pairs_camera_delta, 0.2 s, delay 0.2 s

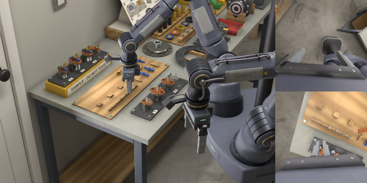R -35 -11 1934, 1 81 58, 5 -58 81, 10. L 169 134 1368, 2 82 58, -21 -56 80, 110. Base. Camera 1210, -1 -82 -58

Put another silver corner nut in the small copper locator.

R: position x=+51 y=+10 z=-5 rotation rx=-0.1 ry=+0.2 rz=-0.2 grip=-10 | L: position x=+0 y=+0 z=+0 rotation rx=+0.0 ry=-0.1 rz=+0.1 | base forward=+0 left=+0 turn_left=+0.0
